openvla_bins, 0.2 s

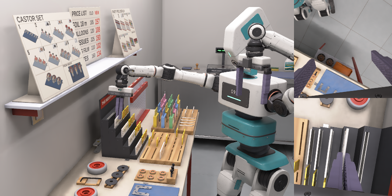R -156 104 1817, -10 99 11, -98 -11 19, 4. L 418 -5 1331, 1 96 27, 45 24 -86, 128. Base. Camera 807, -1 -96 -27

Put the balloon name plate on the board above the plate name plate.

127 131 131 125 129 129 0 128 128 128 128 128 128 255 128 128 128
